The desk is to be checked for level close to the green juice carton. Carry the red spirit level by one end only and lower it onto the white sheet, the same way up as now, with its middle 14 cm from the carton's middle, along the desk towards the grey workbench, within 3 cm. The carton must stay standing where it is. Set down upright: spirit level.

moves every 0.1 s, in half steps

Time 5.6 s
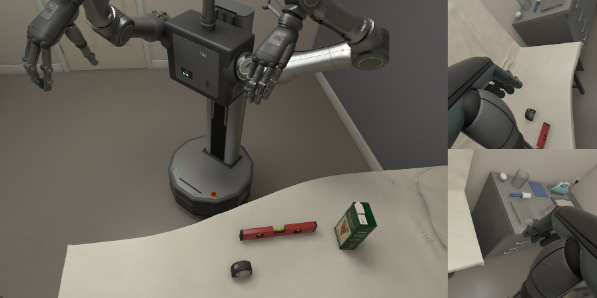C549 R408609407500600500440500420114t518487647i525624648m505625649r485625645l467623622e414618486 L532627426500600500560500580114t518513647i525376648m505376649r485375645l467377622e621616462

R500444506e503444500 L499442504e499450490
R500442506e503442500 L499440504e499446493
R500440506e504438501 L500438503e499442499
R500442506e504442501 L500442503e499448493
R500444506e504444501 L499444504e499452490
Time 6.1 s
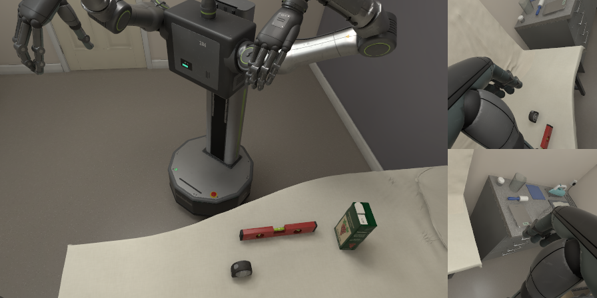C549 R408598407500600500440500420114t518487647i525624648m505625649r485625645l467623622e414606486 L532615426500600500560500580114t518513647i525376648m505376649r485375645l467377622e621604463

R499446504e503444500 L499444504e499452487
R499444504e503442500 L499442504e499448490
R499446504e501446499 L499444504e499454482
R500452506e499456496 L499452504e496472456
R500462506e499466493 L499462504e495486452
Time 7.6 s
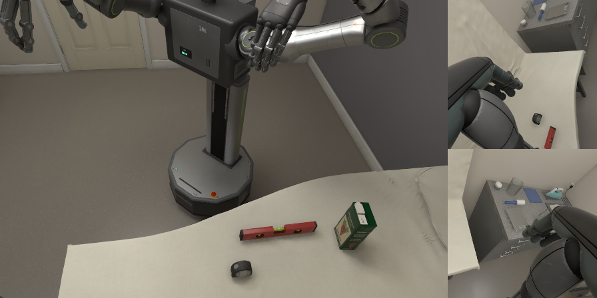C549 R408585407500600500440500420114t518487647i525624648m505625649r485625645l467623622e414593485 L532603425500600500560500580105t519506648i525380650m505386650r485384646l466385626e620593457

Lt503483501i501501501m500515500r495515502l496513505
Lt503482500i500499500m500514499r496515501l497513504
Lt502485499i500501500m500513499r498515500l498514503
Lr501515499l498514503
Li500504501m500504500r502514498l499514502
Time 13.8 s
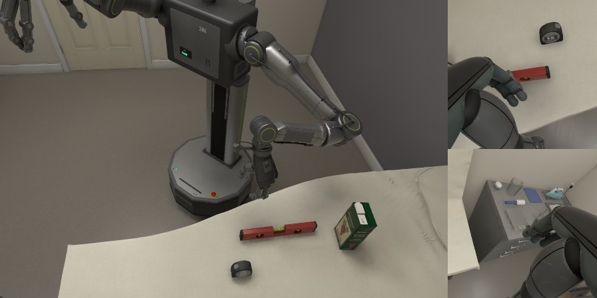C549 R408585407500600500440500420114t518487647i525624648m505625649r485625645l467623622e414593485 L533724403471593523452465580061t523484648i525405649m505405649r490464592l476457607e616681439

L572522471485514493500
L592530463479518490500
L604532457476520487500
L609534454476522487500
L614534453476524487500
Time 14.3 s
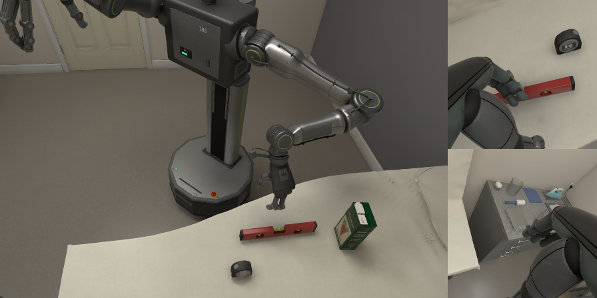C549 R409585407500600500440500420114t518487647i525624648m505625649r485625645l467623622e413593485 L551731394480597514461478589061t523484648i525405649m505405649r490464592l476457607e629659448

L614536453476524487500
L616536456477524488500
L615538460479524490500
L613538467480524491500
L603536477485522493500
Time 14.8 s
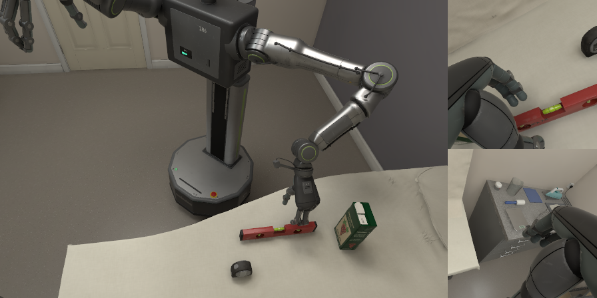C549 R408585407500600500440500420114t518487647i525624648m505625649r485625645l467623622e413593485 L574739384488599503476494597061t523484648i525405649m505405649r490464592l476457607e633637452

L589532488489520497500
L567524496493514499500
L545514500496510499500
L524504502
hold
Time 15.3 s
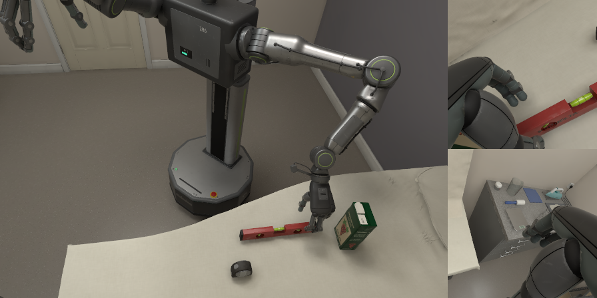C549 R409585407500600500440500420114t518487647i525624648m505625649r485625645l467623622e413593485 L587745382490599499486500599061t523484648i525405649m505405649r490464592l476457607e634634455

hold
L501496504
hold
hold
hold
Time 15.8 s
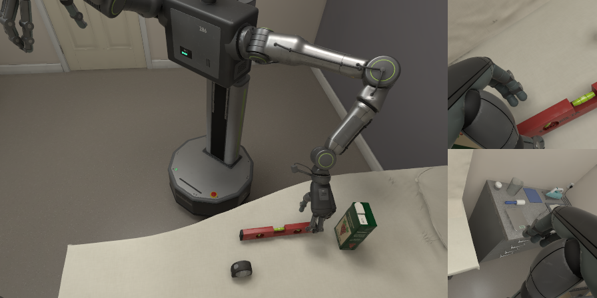C549 R408585407500600500440500420114t518487647i525624648m505625649r485625645l467623622e413593485 L588745381490600499486500599061t523484648i525405649m505405649r490464592l476457607e634634455

hold
L501494504
L501492504499500501500
hold
hold
hold
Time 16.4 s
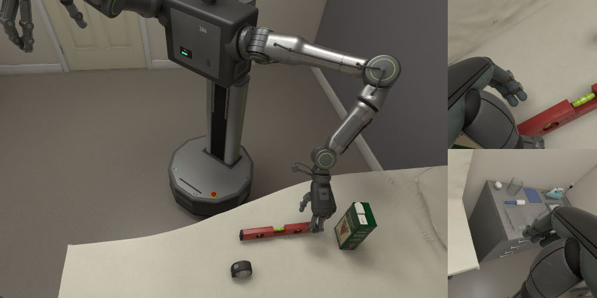C549 R408585407500600500440500420114t518487647i525624648m505625649r485625645l467623622e413593485 L588745381490599498486500599061t523484648i525405649m505405649r490464592l476457607e634633455

hold
L501502504
L501510504
L501524504
L499538504
L499548504
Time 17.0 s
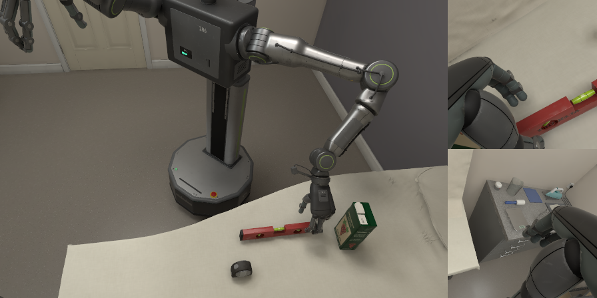C549 R408585407500600500440500420114t518487647i525624648m505625649r485625645l467623622e413593485 L588748381490599498486500599061t523484648i525405649m505405649r490464592l476457607e637642459

L499554504
L499550504
L499542504
L499528504
L499518504
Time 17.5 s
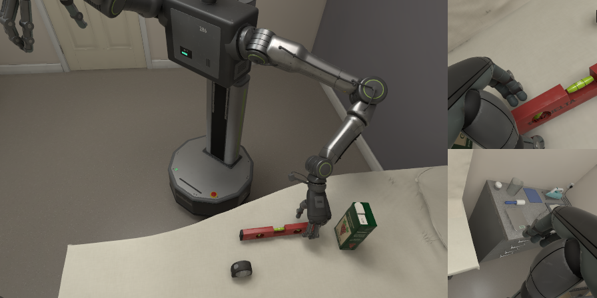C549 R408585407500600500440500420114t518487647i525624648m505625649r485625645l467623622e413593485 L588758382490599499486500599061t523484648i525405649m505405649r490464592l476457607e639662467

hold
L500502503
hold
hold
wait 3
L500498503
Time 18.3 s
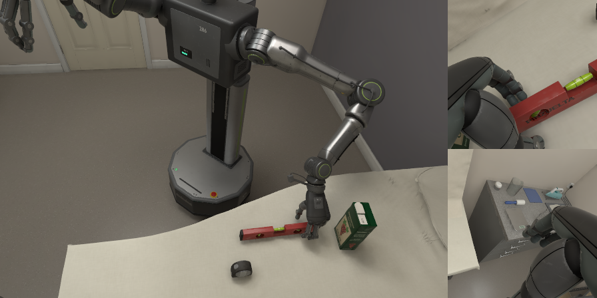C549 R408585407500600500440500420114t518487647i525624648m505625649r485625645l467623622e413593485 L588760382490599498486500599061t523484648i525405649m505405649r490464592l476457607e638665468

hold
hold
hold
Lt501491500i500508500m500508500
Lt501483501i502506501m499507502
Lt501479500i502513499m499513498
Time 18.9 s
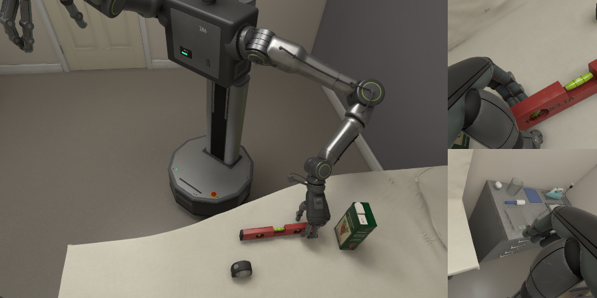C549 R408585407500600500440500420114t518487647i525624648m505625649r485625645l467623622e413593485 L588760382490599498486500599044t524473649i526411650m504412650r490464592l476457607e638665468

Lt502479498i501513498m500513496
Lt503477496i500513497m501514495
Lt503478495i499511498m501511497
Lt501478494i499511497m500511496
Lt500474491
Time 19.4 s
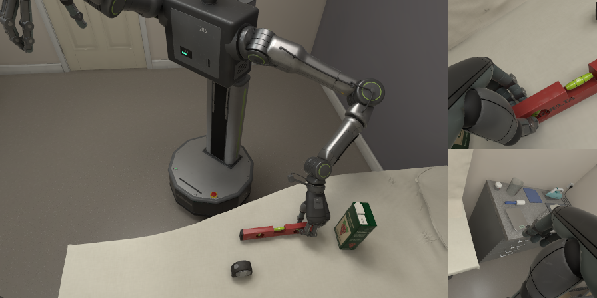C549 R408585407500600500440500420114t518487647i525624648m505625649r485625645l467623622e413593485 L588760382490599498487500599017t525456648i526422648m504422647r490464592l476457607e638665468

Lt498473490i499511497
Lt497472489
L501498501m501512495
hold
hold
L500492503
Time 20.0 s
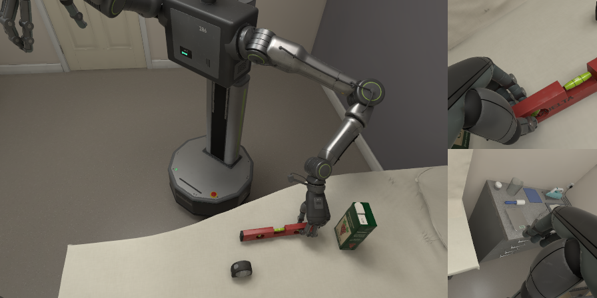C549 R408585407500600500440500420114t518487647i525624648m505625649r485625645l467623622e413593485 L588760382489599498487500599016t524455648i526421648m504421647r490464592l476457607e638665468

L500484503500498503500
L503468503499498507500
L503452503498500510500
L503444503497500511500
L500444503498500510500
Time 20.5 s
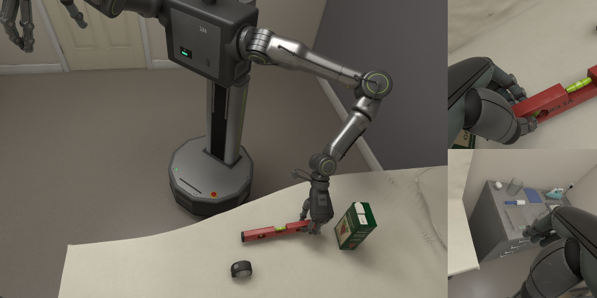C549 R409585407500600500440500420114t518487647i525624648m505625649r485625645l467623622e413593485 L588753381485599498486500599016t523455648i526421649m504422647r490464592l476457606e639653464

L499454504497500508500
L499466504499500507500
Ll502499501
L500488506l502498502
hold
